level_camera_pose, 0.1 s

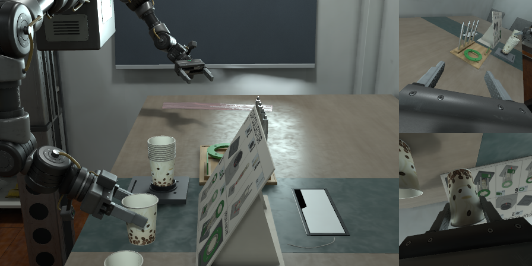R -126 490 914, 86 50 6, -7 0 100, 60. L -4 431 1881, 43 31 -85, -89 -2 -46, 88. Base. Camera 625, 0 33 94, 100 1 0
R468623479586550506493500600060 L499608720543531415411498454088 B500500500

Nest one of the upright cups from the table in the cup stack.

R469615486585550514484500599059
